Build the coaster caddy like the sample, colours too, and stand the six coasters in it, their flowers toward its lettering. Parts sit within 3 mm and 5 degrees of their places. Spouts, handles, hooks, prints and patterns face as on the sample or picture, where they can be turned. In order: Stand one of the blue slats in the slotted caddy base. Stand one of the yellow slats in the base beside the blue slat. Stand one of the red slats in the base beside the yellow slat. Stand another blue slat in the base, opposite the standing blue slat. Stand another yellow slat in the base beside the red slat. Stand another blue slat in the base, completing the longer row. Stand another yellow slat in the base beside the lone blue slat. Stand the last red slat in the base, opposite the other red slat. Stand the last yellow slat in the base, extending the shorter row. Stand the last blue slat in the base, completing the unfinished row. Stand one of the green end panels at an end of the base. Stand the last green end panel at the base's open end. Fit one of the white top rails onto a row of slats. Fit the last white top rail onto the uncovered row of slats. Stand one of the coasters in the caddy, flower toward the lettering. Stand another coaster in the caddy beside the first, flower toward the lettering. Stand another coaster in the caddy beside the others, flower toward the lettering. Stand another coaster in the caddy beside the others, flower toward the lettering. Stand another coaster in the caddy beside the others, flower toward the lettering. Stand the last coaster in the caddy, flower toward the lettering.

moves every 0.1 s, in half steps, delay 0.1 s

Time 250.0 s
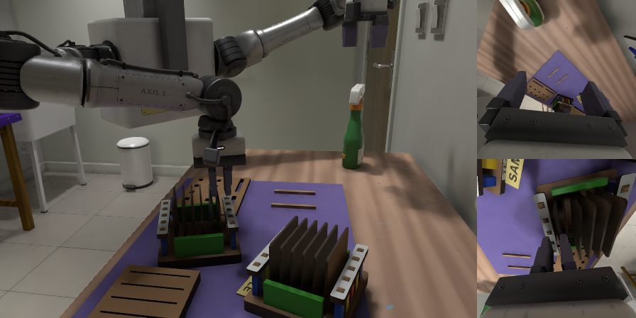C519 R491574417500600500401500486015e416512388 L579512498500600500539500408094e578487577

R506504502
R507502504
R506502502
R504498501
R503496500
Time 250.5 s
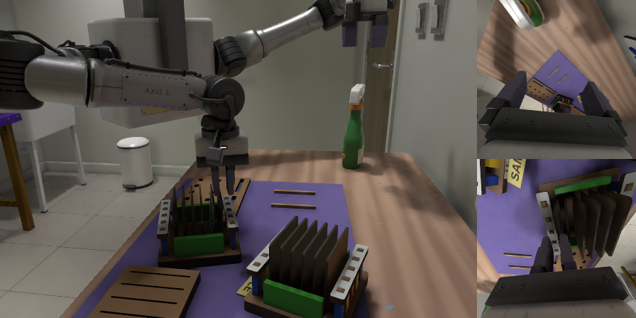C519 R492574418500600500401500486015e418512388 L579512498500600500539500408094e578487577

R500494500
R498494499
R496498499
hold
hold
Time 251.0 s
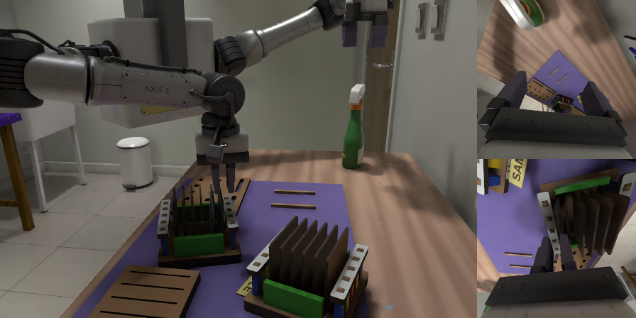C519 R492573417500600500401500486015e417512388 L579512498500600500539500408094e578487577

hold
hold
hold
R500502500
R500506500
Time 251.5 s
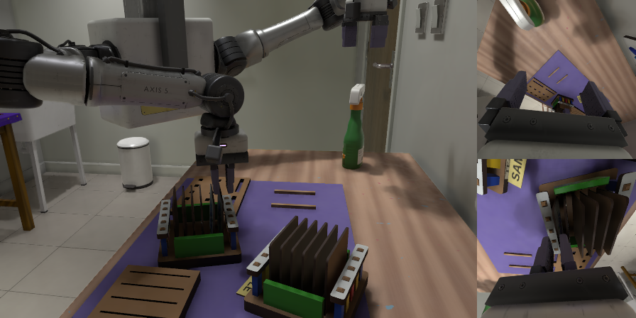C519 R492573417500600500401500486015e417512388 L579512498500600500539500408094e578487577

R498510499
R497512500
R497510500
R496506499
R496502499
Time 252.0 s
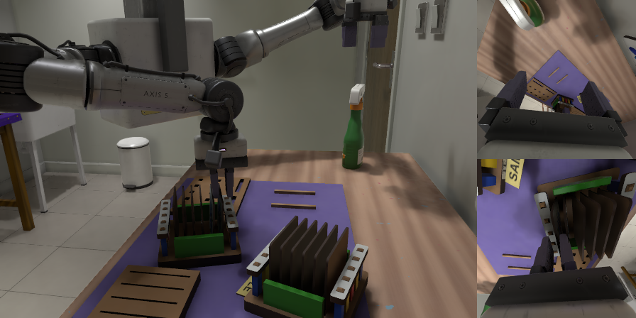C519 R492575417500600500401500486015e417513388 L579512498500600500539500408094e578487577

R496500499
R496500499
hold
R497500500
hold
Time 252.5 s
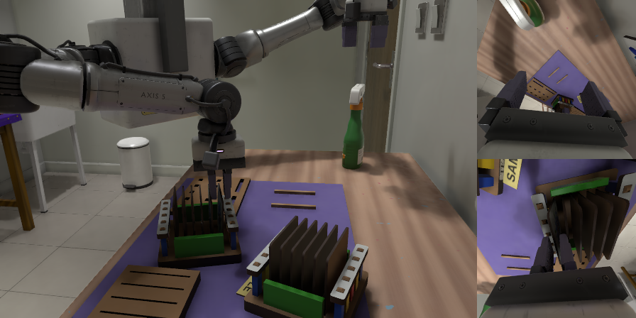C519 R491575417500600500401500486015e416513388 L579512498500600500539500408094e578487577

R498500499
hold
hold
hold
hold
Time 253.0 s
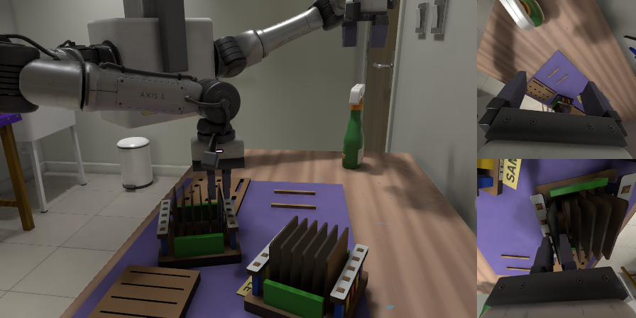C519 R490575417500600500401500486015e416513388 L579512498500600500539500408094e578487577

R502498501
R504496501
R506488502e506486502
R506480502
R510480500
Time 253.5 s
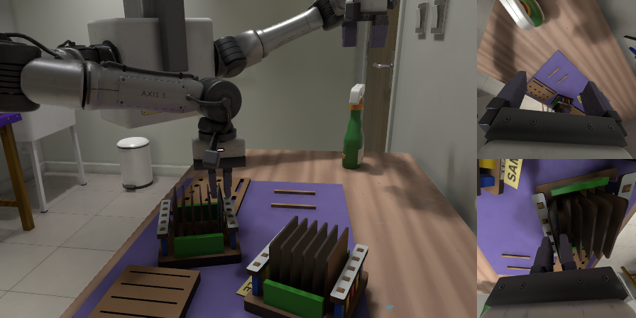C519 R491574417500600500401500486015e416512388 L579512498500600500539500408094e578487577

R517486501
R526498503
R529508506
R520518504
R507522501
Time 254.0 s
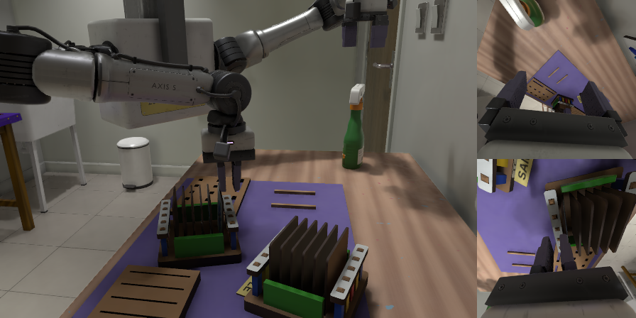C519 R497573418500600500401500486015e422511389 L579512498500600500539500408094e578487577

R496516499
R491508498
R491502498
R493500499
R494500501
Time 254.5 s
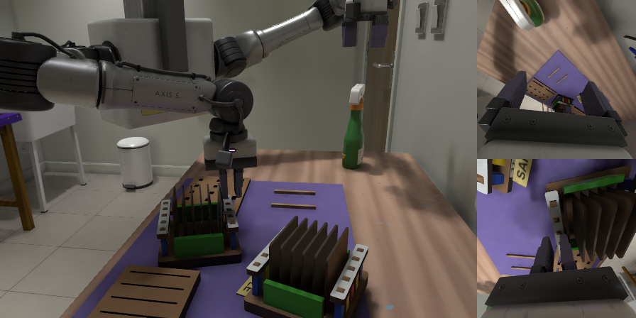C519 R495576418500600500401500486015e421513388 L579512498500600500539500408094e578487577

R496500499
hold
R498500499
R497500500
hold
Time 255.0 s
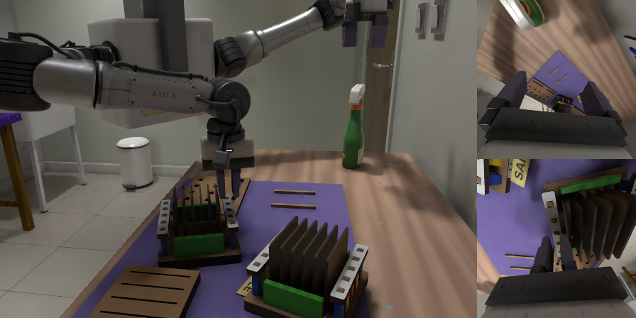C519 R495576418500600500401500486015e420513388 L579512498500600500539500408094e578487577

hold
hold
hold
R504496501
R507488501
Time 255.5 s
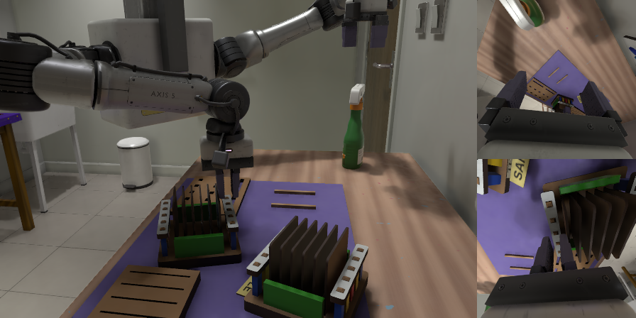C519 R494575418500600500401500486015e420513388 L579512498500600500539500408094e578487577

R507466501
R500444503500500500540
R477432515500500500540e479460501
R453432529500500500540e462454499
R429446542500500500540
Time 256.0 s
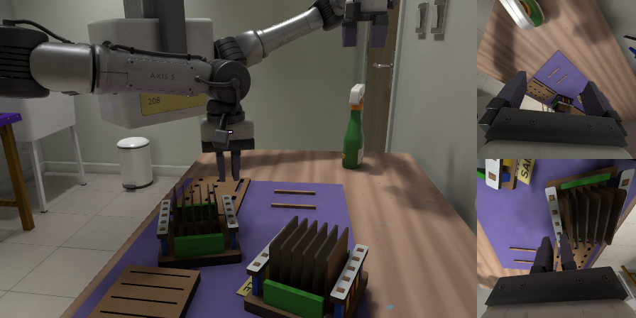C519 R492563420500600500401500486015e416505389 L579512498500600500539500408094e578487577

R419466548502500501540
R429480542502500501540
R449488530500500500537
R473494517
hold
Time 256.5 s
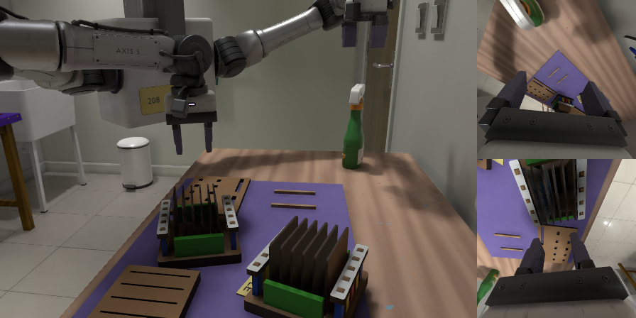C519 R476556430501600500401501486055e406502388 L579512498500600500539500408094e578487577

hold
hold
hold
R517512486500500503460
R538526469500500503460
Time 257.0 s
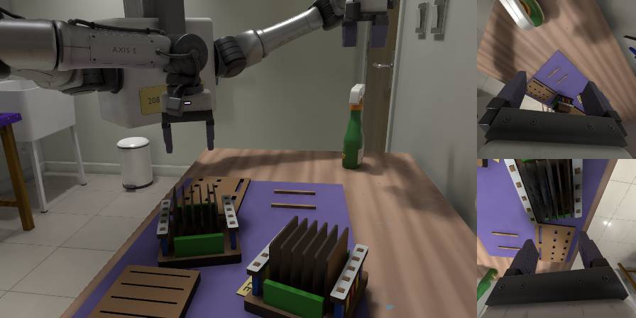C519 R476556430500600500401500486070e407502388 L579512498500600500539500408094e578487577

R559540453500502500460
R569548445498502499460e540524499
R555554455500500500460e538524501
R537552471500500500468
R517544486
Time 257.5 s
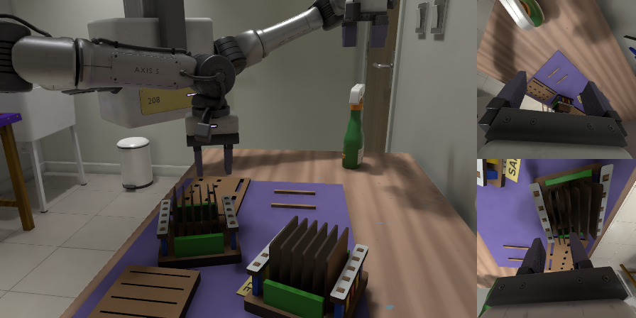C519 R489566419499600500401499487038e415507388 L579512498500600500539500408094e578487577

R505532494
R501516498
hold
hold
hold
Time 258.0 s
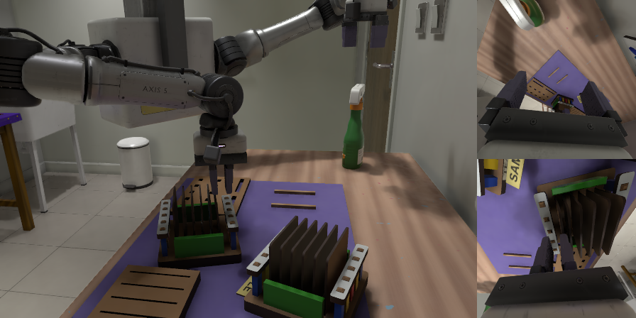C519 R491573417500600500401500487015e417511388 L579512498500600500539500408094e578487577

R500502500
R500504500500498500500
R500506500
R499506502
hold
R502504501
R504504501
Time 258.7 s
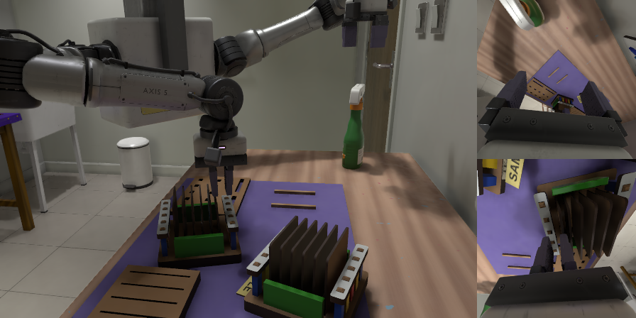C519 R491574417500600500401500486015e417512388 L579512498500600500539500408094e578487577

R507504504
R509504502
R509504502
R507504504
R506504502
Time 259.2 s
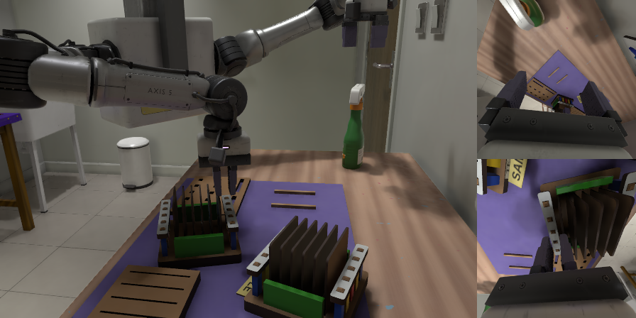C519 R493574418499600500401499486015e419512388 L579512498500600500539500408094e578487577

R504502501
R504500501
R504498501
R504496501
R506492499
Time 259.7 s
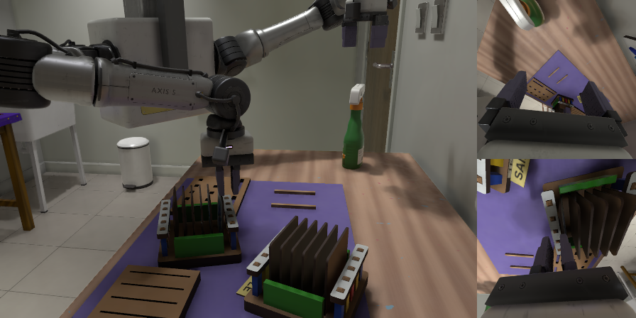C519 R495574418499600500401499486015e420512388 L579512498500600500539500408094e578487577

R510488500
R512494502
R512502502
R506514502
R502520501
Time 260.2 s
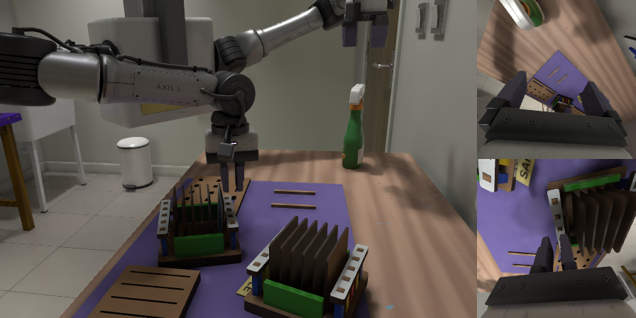C519 R497573418499600500401499486015e422511389 L579512498500600500539500408094e578487577

R500516500
hold
hold
hold
R497500500
R496500499
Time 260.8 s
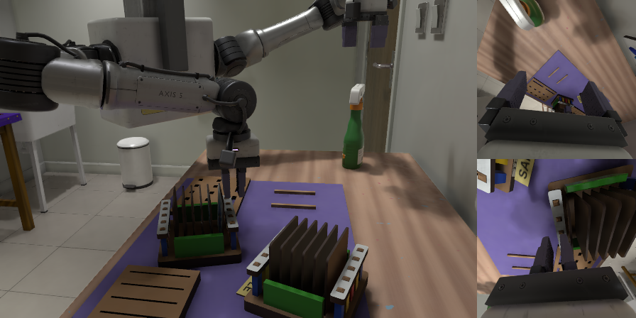C519 R497575418500600500401500486015e423513389 L579512498500600500539500408094e578487577

R494500498
R493500499
R494500501
R496500499
R496500499
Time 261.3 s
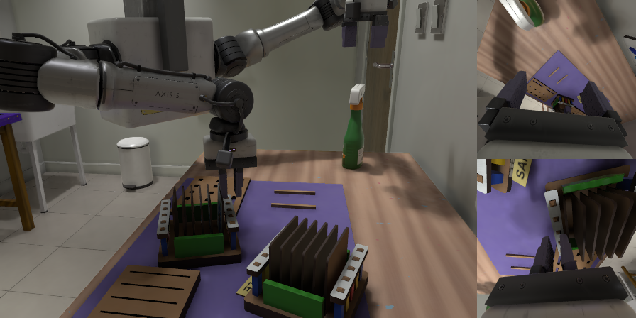C519 R496575418500600500401500486015e421513388 L579512498500600500539500408094e578487577

R496500499
hold
R497500500
hold
R498500499
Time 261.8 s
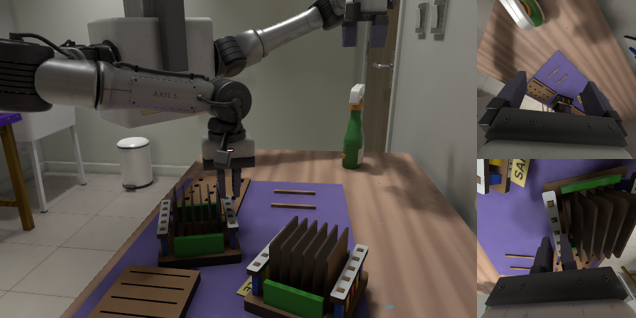C519 R495575418500600500401500486015e421513388 L579512498500600500539500408094e578487577

hold
hold
hold
hold
hold
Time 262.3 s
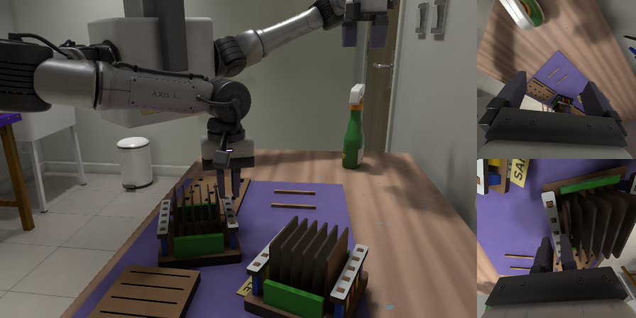C519 R495575418500600500401500486015e420513388 L579512498500600500539500408094e578487577

R502498501
R506494502
R509470502
R503444503500502497540e499464504
R481428513500502497540
R454428527500500500540
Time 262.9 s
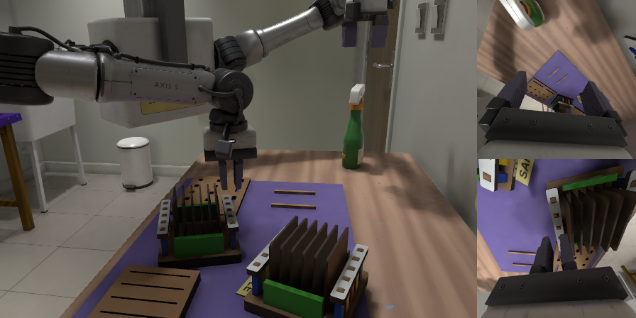C519 R496569418500600500401500487015e421509389 L579512498500600500539500408094e578487577

R429444542500498503540
R416466548500500500540
R426482543
R445486532
R470492517
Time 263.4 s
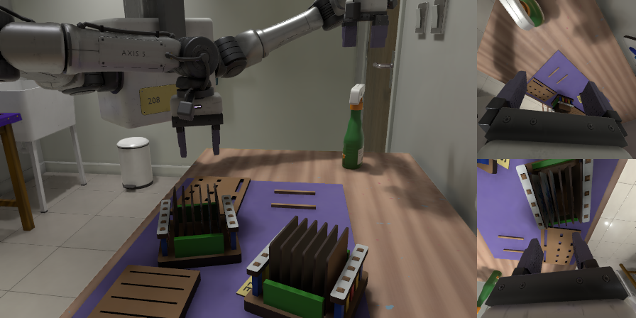C519 R479557428501600499401501487057e408503388 L579512498500600500539500408094e578487577

hold
hold
hold
hold
hold
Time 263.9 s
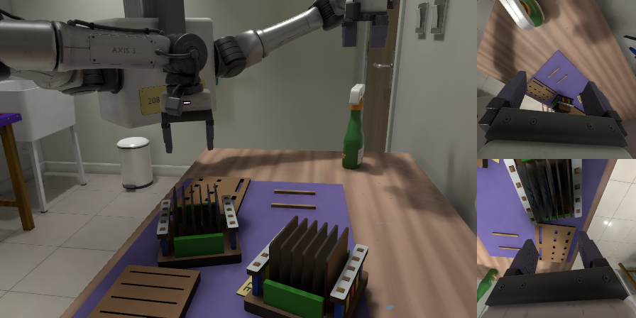C519 R476556430501600500401501487070e406502388 L579512498500600500539500408094e578487577

hold
hold
hold
hold
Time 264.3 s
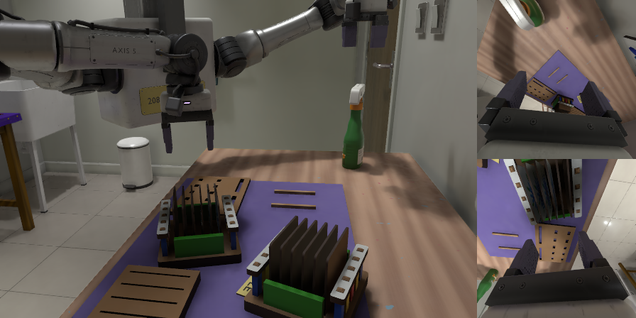C519 R476556430501600500401501487070e406502388 L579512498500600500539500408094e578487577

hold
hold
hold
hold
hold
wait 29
done
